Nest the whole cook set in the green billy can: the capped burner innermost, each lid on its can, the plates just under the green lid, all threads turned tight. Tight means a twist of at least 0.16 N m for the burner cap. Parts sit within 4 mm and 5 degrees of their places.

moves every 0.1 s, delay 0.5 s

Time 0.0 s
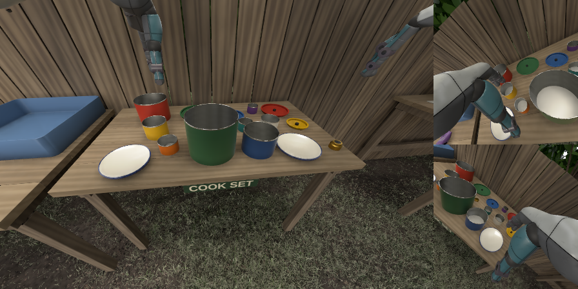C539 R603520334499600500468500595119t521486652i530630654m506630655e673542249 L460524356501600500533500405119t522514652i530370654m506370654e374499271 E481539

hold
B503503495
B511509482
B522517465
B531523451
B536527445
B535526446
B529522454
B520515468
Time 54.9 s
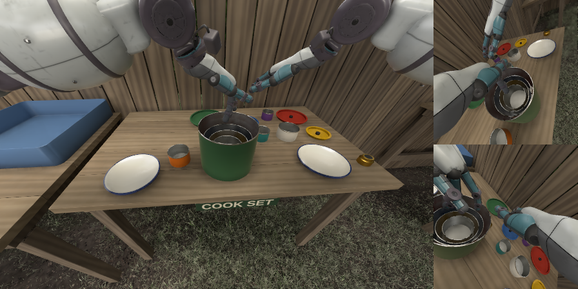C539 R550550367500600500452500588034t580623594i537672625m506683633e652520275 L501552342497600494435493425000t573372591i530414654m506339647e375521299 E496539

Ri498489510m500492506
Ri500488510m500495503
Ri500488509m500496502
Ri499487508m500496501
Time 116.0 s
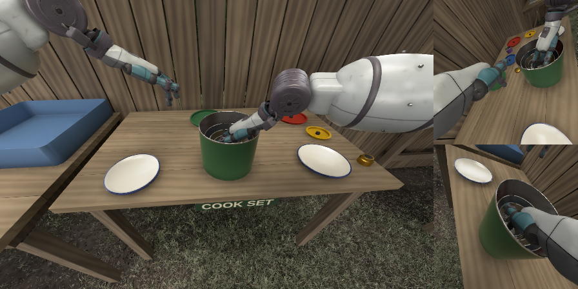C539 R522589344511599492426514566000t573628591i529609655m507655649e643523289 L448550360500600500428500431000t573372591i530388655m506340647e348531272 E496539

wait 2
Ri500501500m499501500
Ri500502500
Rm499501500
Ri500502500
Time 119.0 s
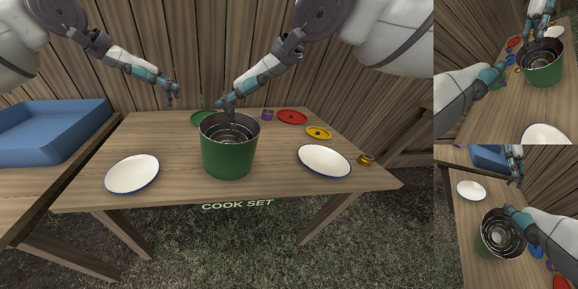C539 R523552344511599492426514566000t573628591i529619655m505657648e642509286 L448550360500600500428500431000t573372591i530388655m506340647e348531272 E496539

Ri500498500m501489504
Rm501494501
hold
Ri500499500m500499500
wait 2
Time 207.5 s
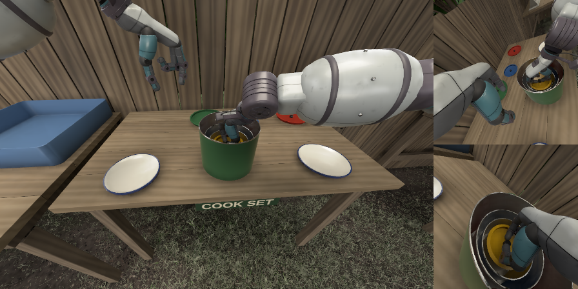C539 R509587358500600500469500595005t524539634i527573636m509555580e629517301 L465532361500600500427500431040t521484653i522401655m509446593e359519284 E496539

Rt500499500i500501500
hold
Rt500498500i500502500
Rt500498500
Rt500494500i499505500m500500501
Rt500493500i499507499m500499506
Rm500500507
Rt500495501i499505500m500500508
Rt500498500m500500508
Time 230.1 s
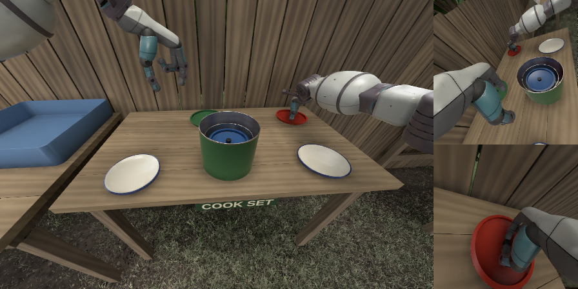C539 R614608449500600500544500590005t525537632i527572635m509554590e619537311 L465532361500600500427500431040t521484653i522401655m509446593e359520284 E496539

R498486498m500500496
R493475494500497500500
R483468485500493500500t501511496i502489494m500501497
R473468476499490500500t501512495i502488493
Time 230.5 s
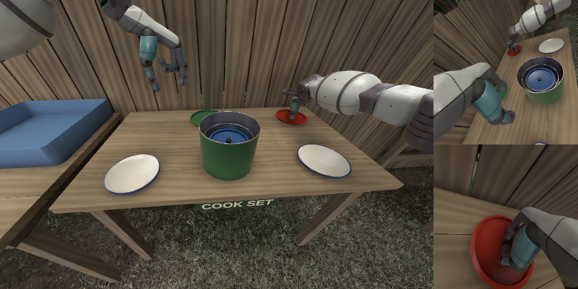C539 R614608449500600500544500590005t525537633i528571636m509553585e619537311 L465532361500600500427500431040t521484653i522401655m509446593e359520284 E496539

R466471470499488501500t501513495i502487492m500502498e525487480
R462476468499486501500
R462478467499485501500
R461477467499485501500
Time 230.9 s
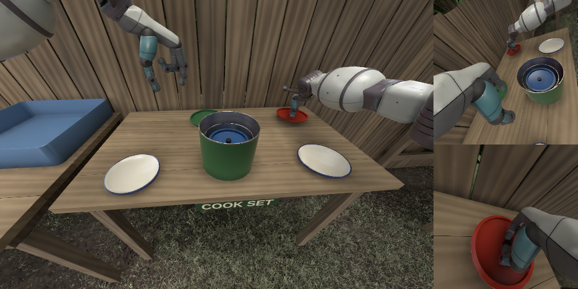C539 R612601447500600501542499591005t524537633i527571636m509554581e623532308 L465532361500600500427500431040t521484653i522401655m509446593e359520283 E496539

R461476467499486501500
R461476467499486501500e513493485
R461477467499486501500e511495487
R462478467499486501500e508492490
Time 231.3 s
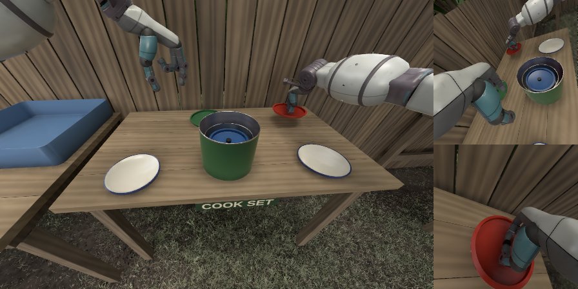C539 R597589435501600501524499597006t524537633i527571636m509556579e633526299 L465532361500600500427500431040t521484653i522401655m509446593e359520284 E496539

R461477467499485500500e506492492
R462476467499485500500e505494493
R461477467499486501500
R461477467498486501500
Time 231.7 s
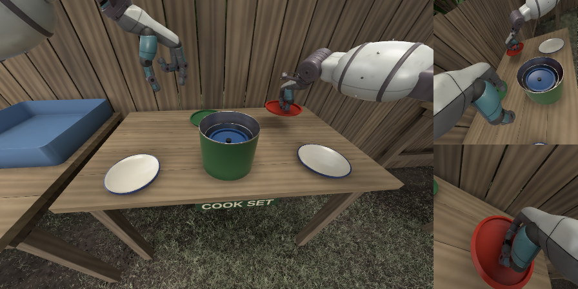C539 R581579421500600501503499600006t524537633i527571636m509556579e639522293 L465532361500600500427500431040t521484653i522401655m509446593e359520284 E496539

R461477467498485501500
R460479467499485501500e499495500
R460485466499485500500
R459491465499485500500
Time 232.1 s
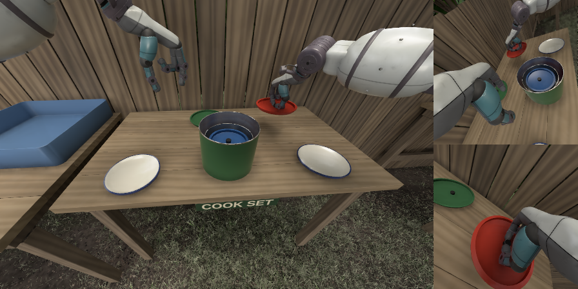C539 R564569407501600501482499598006t524537633i527571636m509556579e642519289 L465532361500600500427500431040t521484653i522401655m509446593e359520284 E496539

R458496464499484501500
R457498464499484501500e494499506
R457500464499484501500e493501508
R459501465499485501500e491499509
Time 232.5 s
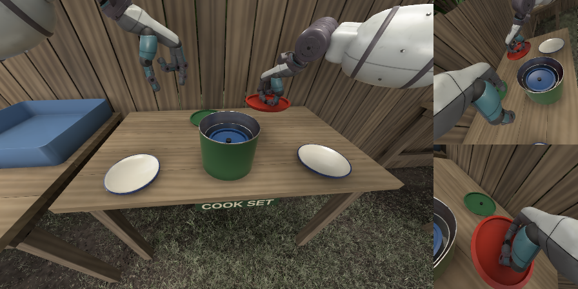C539 R547560392500600501461499592006t524537633i527571636m509556579e641516289 L465532361500600500427500431040t521484653i522401655m509446593e359520284 E496539

R462500468499486501500e491498509
R469501474499488500500e492501509
R478502482499492500500
R488503490499496501500
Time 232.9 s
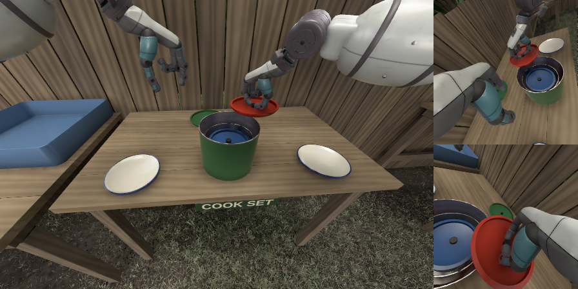C539 R529558377500600501441500581006t524537633i527571636m509556579e639514291 L465532361500600500427500431040t521484653i522401655m509446593e359519284 E496539

R494501495500498501500
R497500497
R498500499499499500500
R499500500
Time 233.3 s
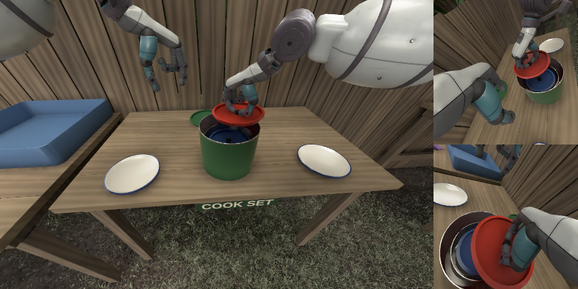C539 R514559364501600500427500568006t524537633i527571636m509556579e636514294 L465532361500600500427500431040t521484653i522401655m509446593e359520284 E496539

hold
hold
Ri503486491
hold
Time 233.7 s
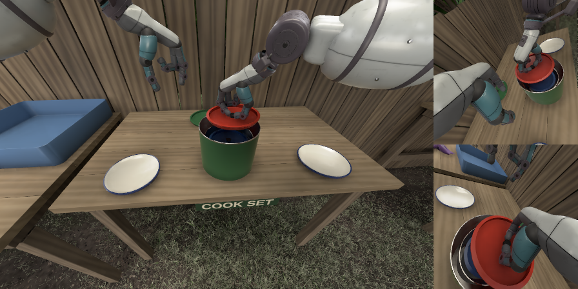C539 R512559362500600500425500566006t524537633i527571636m509556579e635514295 L465532361500600500427500431040t521484653i522401655m509446593e359519284 E496539

R498503497501500501500
R495509491503500501500
R495517489504500501500
R496526492503500501500
R498527496e503515501
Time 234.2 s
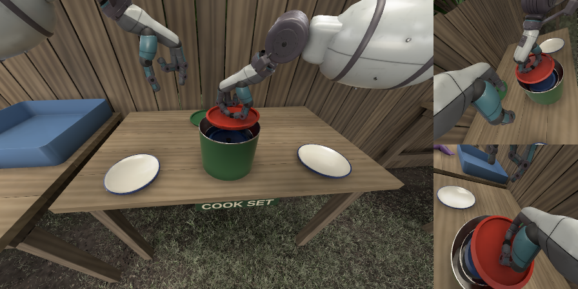C539 R512559362500600499425500566006t524537633i527571636m509556579e635514295 L465532361500600500427500431040t521484653i522401655m509446593e359519284 E496539

R500521499e502511501
R500516500e501508501
R500511500e502506500
R500512499e500505501
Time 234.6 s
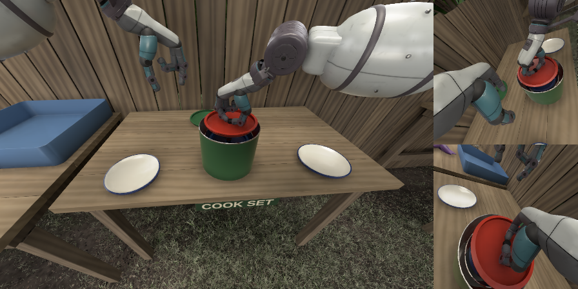C539 R510567359499600504425496566006t524537633i527571636m509556579e636516294 L465532361500600500427500431040t521484653i522401655m509446593e359520284 E496539

R500509501
R500508500
R500504500
R500502500
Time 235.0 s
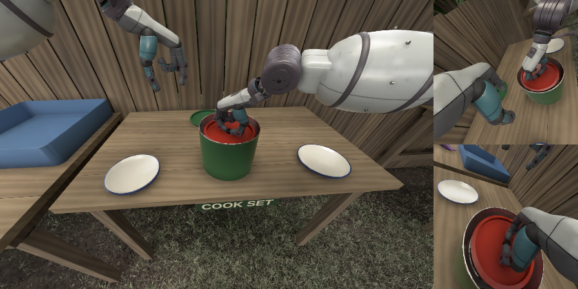C539 R509575358498600504425496566006t524537633i527571636m509556579e637520295 L465532361500600500427500431040t521484653i522401655m509446593e359520284 E496539

R500501500
hold
hold
R500500500t500507498i501493496
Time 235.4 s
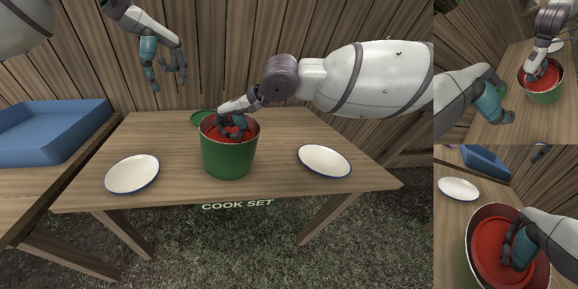C539 R509578359499600504425496566006t524537633i527571636m509556579e637521295 L465532361500600500427500431040t521484653i522401655m509446593e359520284 E496539

Rt500500499i500499500
Rt500499500i500501500
Rt500499500
Rt500499500i500501499
Rt500499500
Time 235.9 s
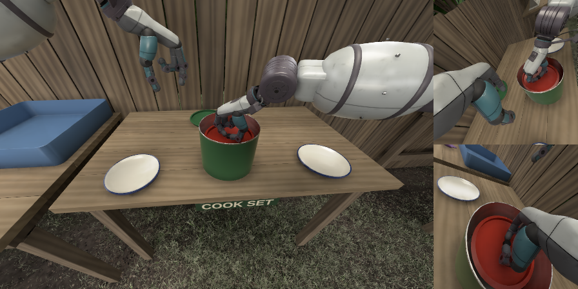C539 R509579359498600504425496566006t524537633i527571636m509556579e637521295 L465532361500600500427500431040t521484653i522401655m509446593e359520284 E496539

Rt500495500i499505499m500500501
Ri499509500m500499506
Rt500498500i499507500m500498509
Rt500502500m500498509
Rt500503500m500500507
Rt500503500m500501505
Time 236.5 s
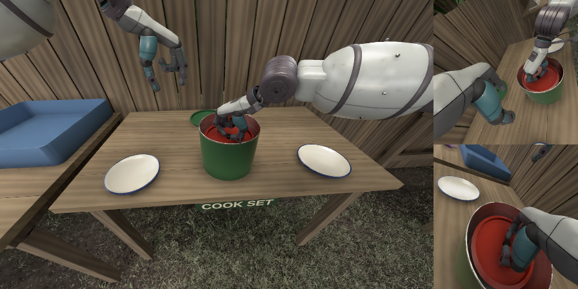C539 R509578359498600504425496566009t524535633i527574635m509556579e637521295 L465532361500600500427500431040t521484653i522401655m509446593e359520284 E496539

Rt500503500
Rm500500502
hold
R500495500
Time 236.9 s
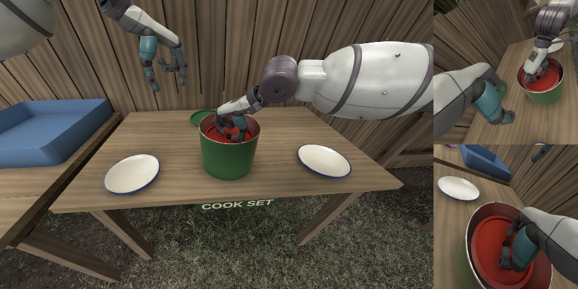C539 R509578359498600504425496566015t524533633i526581635m509554588e637521295 L465532361500600500427500431040t521484653i522401655m509446593e359520284 E496539

R500485500
R500473500
R500462500e499487498
R500463500e499487498
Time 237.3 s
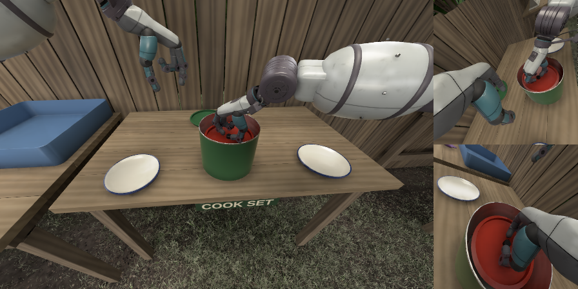C539 R509578359498600504425496566012t524535633i526581635m509554592e637521295 L465532361500600500427500431040t521484653i522401655m509446593e359520284 E496539

R500473500e498489499
R500484500e500495499
R500492501e499497500
R500496501
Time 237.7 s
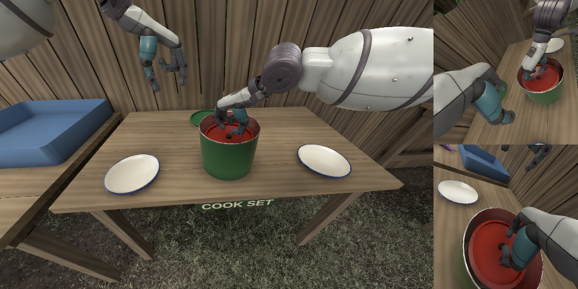C539 R510568359498600504425496566012t524536633i526581635m509554593e637517294 L465532361500600500427500431040t521484653i522401655m509446593e359520284 E496539

hold
hold
hold
R500500500
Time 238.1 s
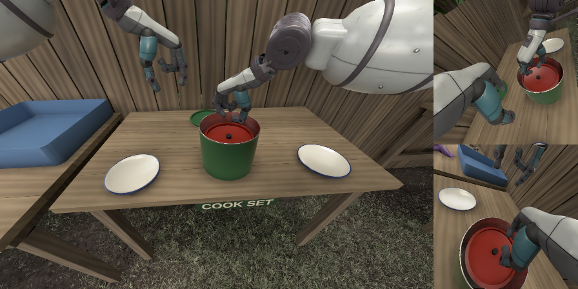C539 R510559359498600504425496566012t524536633i526581635m509554593e636514294 L465532361500600500427500431040t521484653i522401655m509446593e359520284 E496539

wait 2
B500501501
B498505503
B496510507
B495515511
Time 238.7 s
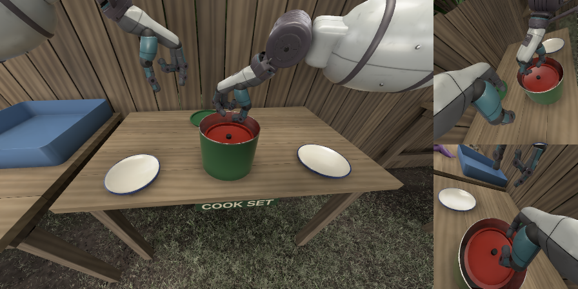C539 R509559359498600504425496566012t524536633i526581635m509554593e636514294 L465533361500600500427500431040t521484653i522401655m509446593e359520284 E496539

B493520515
B491525517
B490529520
B489532522
B488533524
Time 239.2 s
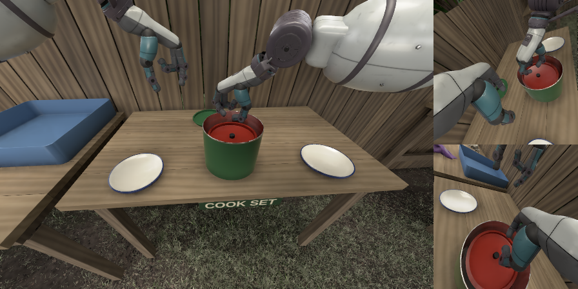C539 R509559359498600504425496566012t524536633i526581635m509554593e636514294 L465532361500600500427500431040t521484653i522401655m509446593e358520284 E496539

B488535525
B487536525
B487536525
B487535525
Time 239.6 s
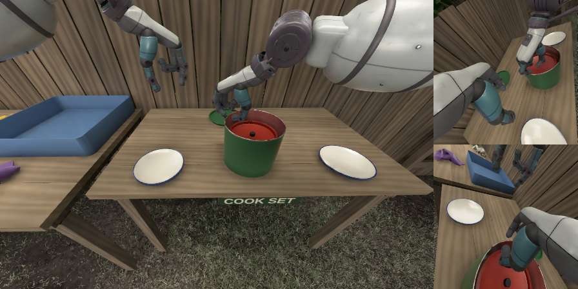C539 R509559359498600504425496566012t524536633i526581635m509554593e636514294 L465533361500600500427500431040t521484653i522401655m509446593e358520284 E496539

B488534524
B489532523
B490529521
B491525518
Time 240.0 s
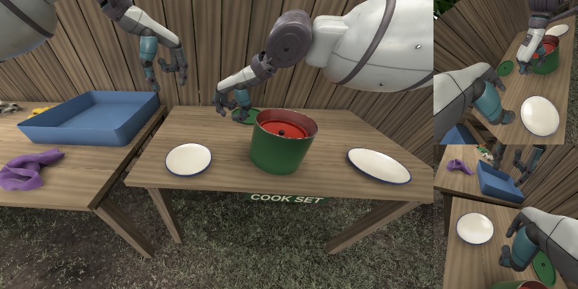C539 R510559359498600504425496566012t524536633i526581635m509554593e636513294 L465533361500600500427500431040t521484653i522401655m509446593e359520283 E496539

B493521514
B494516511
B496511508
B498506504
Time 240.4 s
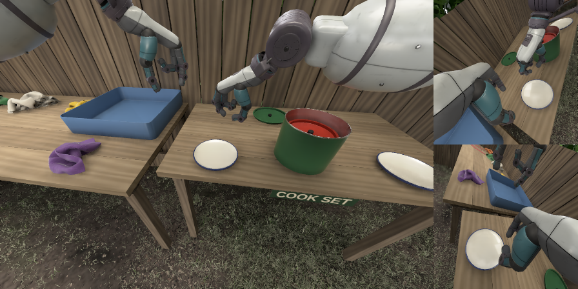C539 R510559359499600504425496566012t524536633i526581635m509554593e636513294 L465533361500600500427500431040t521484653i522401655m509446593e359520284 E496539

hold
hold
hold
hold
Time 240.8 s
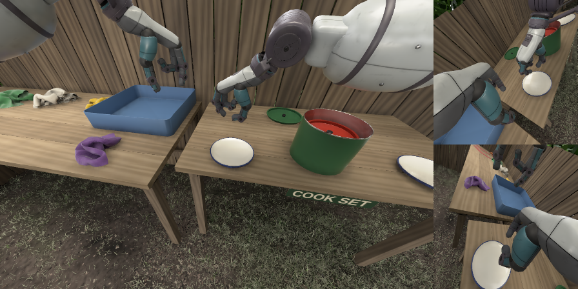C539 R510559359499600504425496566012t524536633i526581635m509554593e636514294 L465533361500600500427500431040t521484653i522401655m509446593e359520284 E496539

hold
E498500
E481500
E453500
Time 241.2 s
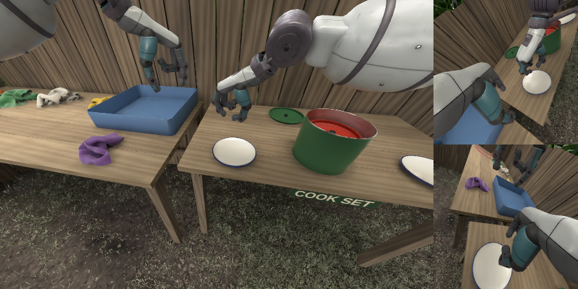C539 R509559359498600504425496566012t524536633i526581635m509554593e636513294 L465533361500600500427500431040t521484653i522401655m509446593e358520284 E496539

E425500
E413500
E424500
E452500
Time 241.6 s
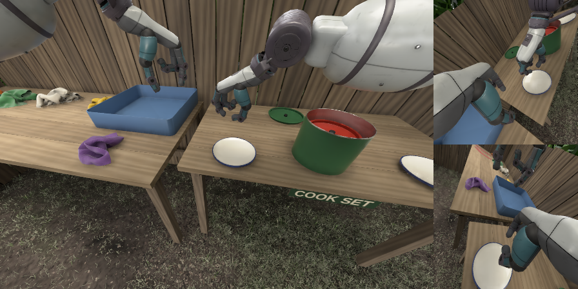C539 R507559359498600504423496564012t524536633i526581635m509554593e635514296 L463532361500600500429500430040t521484653i522401655m509446593e358520281 E495539

hold
hold
hold
hold
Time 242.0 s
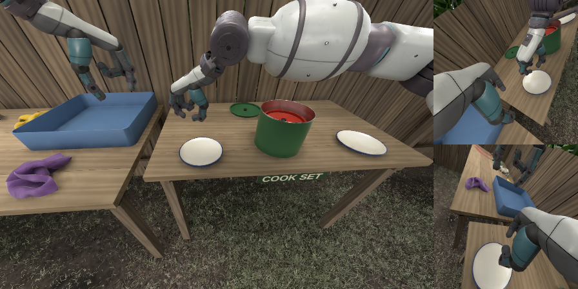C539 R465559355497600503407496536012t524536633i526581635m509554593e606514336 L422533342500600500455500411040t521484653i522401655m509446593e348520233 E477539

hold
hold
hold
Lt500504501i500494501
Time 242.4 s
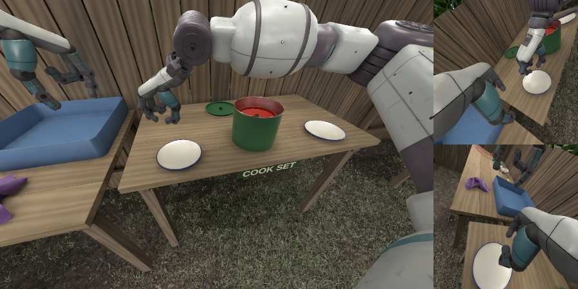C539 R455559352497600503404496529012t524536633i526581635m509554593e597514344 L413533336500600500462500408040t521484653i522401655m509446593e348520221 E472539

Lt500514502i500484501
Lt501520501i500479500
Lt501521499i501481498
Lt500517497i500486497
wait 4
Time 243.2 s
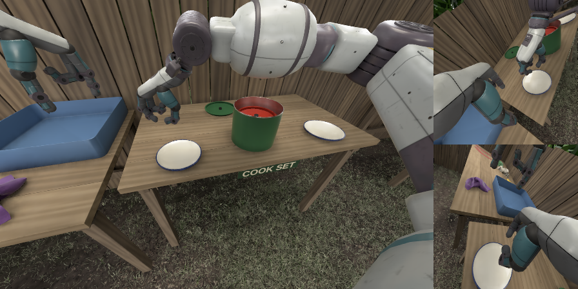C539 R455559352497600503404496529012t524536633i526581635m509554593e597514344 L413533336500600500462500408066t522500654i521381656m509446593e348520221 E472539

hold
hold
hold
hold
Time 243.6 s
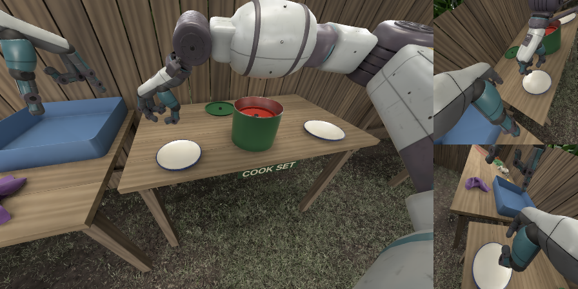C539 R455559352497600503404496529012t524536633i526581635m509554593e597514344 L413533336500600500462500408085t521514652i521371653m509446593e348520221 E472539

hold
R505507503500503500500t500498500i500501500 L503507505500503500500t500493502i500501501
R511515506500506501500t500494500i499505500 L506515511501507500500t500490501i500504501
R517526511500510501500t500491500i499508500 L510526518501511500500t500487501i500507501
R522533514500512501500t500490502i499510500e522515494 L513533522501513499500t500488500i500509501
R526538515500514501500t500492502i499508502e525520493 L515538526501515499500t500489500i500510501
R527539516500516502500t500495502e524520492 L515540527501517499500t500489500i500510500
R527540516500516502500e523519492 L516540528501517499500t500491499i500510500
R527539515501515501500e520520493 L516541528502517499500t501490493i500511500e513523529
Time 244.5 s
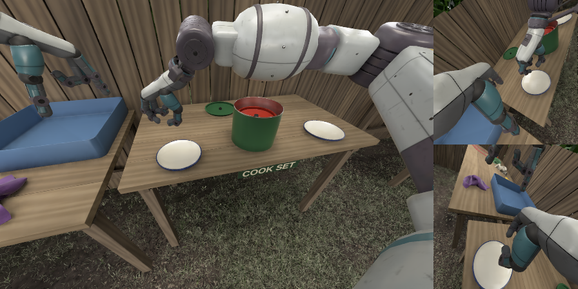C539 R458563354496600503406495535017t524532633i525584635m509554593e601516343 L415537339500600501456501410076t521506653i521374654m509446592e349524225 E472539

R525536514501514501500 L516541528502517499500t502489484i500510494e515523530
R521530512501512501500 L516541527501517499500t502491485i501511489e517525530
R514522509501508500500 L516542527501517499500t501496490i501507489e520526532
R508512505501505500500 L515540528501517499500t500499496i501504492e522524532
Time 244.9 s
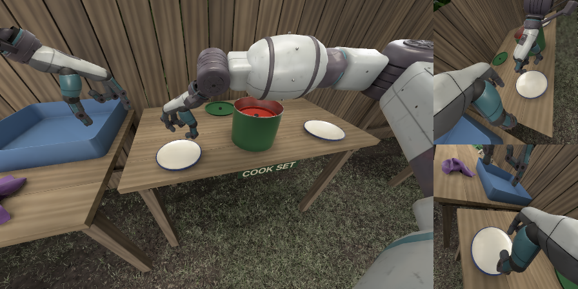C539 R469579360495600504417494555031t524523635i524594637m509554593e611524340 L421553350502600502436502424055t522492653i522387655m509446593e353534237 E472539

R505507502500503500500 L515540527501517499500t500499498i500501498e525524533
R503504501 L515540527501517499500t500500499i501502495e528522533
R501501501 L514535524501515499500e528519531
L512530521501513499500e525515525
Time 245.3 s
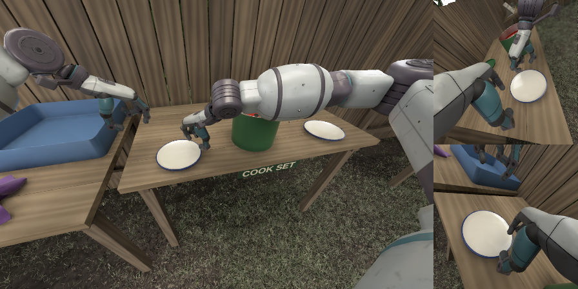C539 R479594366494600506429492570031t524523636i524594637m509554593e617531337 L429571362504600503418505443034t524478638i522402646m509446593e360545250 E472539

R500500500 L509521514501509499500
L505512508500505500500
L502506504
L501503502500501501500
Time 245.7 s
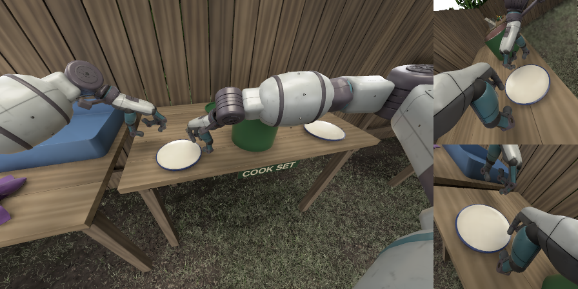C539 R481597367494600506431492572031t524523636i524594637m509554593e618532337 L435588374507600502406507466031t524477635i524406639m509446593e372554264 E472539

L501501501
hold
hold
L500500500
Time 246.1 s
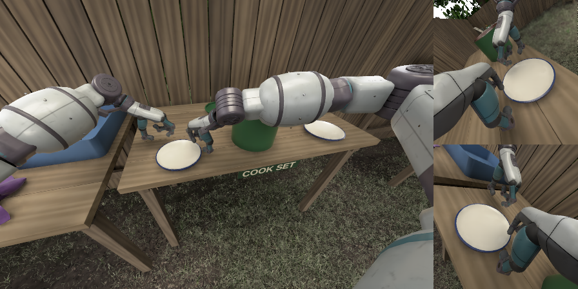C539 R481597367494600506431492572031t524523636i524594637m509554593e618532336 L439596379509600502403509477031t524478635i524406638m509446593e378557270 E472539

hold
hold
hold
hold
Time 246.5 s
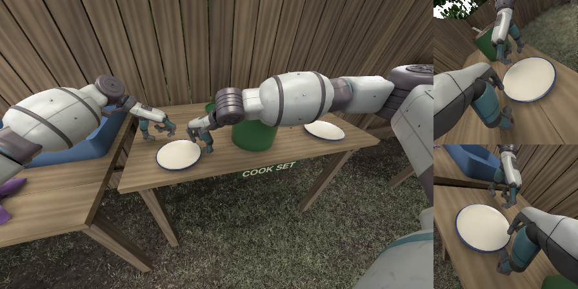C539 R481597367494600506431492572031t524523636i524594637m509554593e618532337 L439597380508600502403508478031t524478635i524406638m509446593e379557271 E472539

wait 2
R501508500500501500500 L506509498501500499500
R502516500 L510517496
R499520500 L509522496
R497518501 L506519498
R496515501 L505515498e500505498
R498510501 L503509499
R499505500e499499501 L501504499
Re498497501
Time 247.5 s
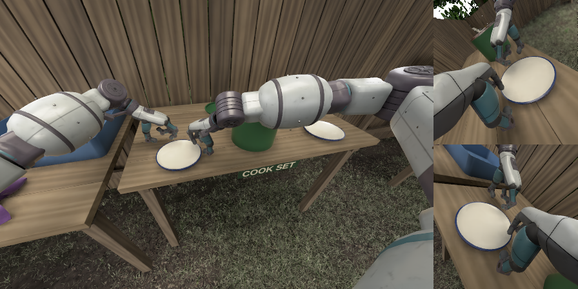C539 R481601367494600506432492573031t524523636i524594637m509554593e618534337 L442602379509600503403509478031t524478635i524406637m509446593e378561270 E472539

hold
hold
hold
hold
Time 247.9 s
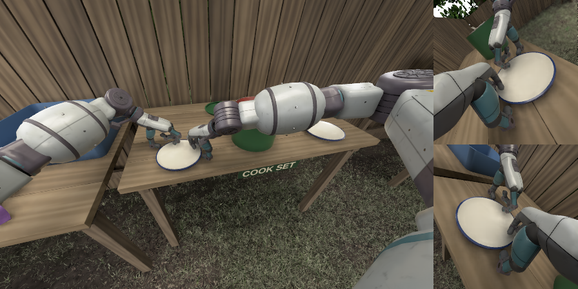C539 R480607368494600506432492573031t524523636i524594637m509554593e616535338 L443608378509600503403509478031t524478635i524406637m509446593e379563269 E472539

R497501501 L504501499
R494501502 L507501498
R493501503 L507501498
R494501502 L506500499
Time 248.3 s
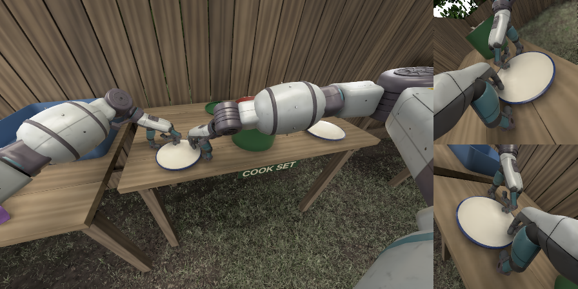C539 R480607368494600506432492573031t524523636i524594637m509554593e616534338 L444607378509600503403509478031t524478635i524406637m509446593e378563269 E472539

R496501501t499500500i499501501
R498499500 L503499499t501499500
R499493500501501500500t501501500 L503493499501500500500
R499485500502501500500t502501499 L503485500502500500500t502498500
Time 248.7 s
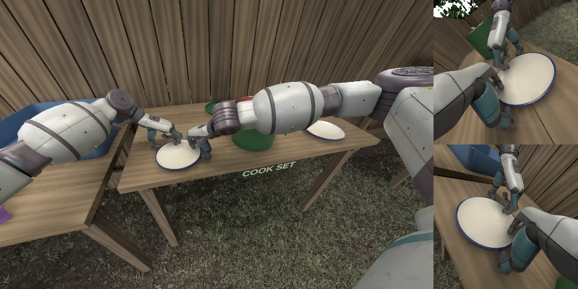C539 R478607368494600506432491573031t524523636i524593637m509554593e614533339 L445607377509600503403509478032t524478635i524406637m509446593e378563269 E472539

R498478500504500499500t503502499 L502478500504500499500t502497499e494491495
R498477500506500498500 L502477499506499498500e491492492
R498481500506500498500t503503499 L502481498506499498500
R499488500504500498500i500500499 L502488498504500499500t502497498
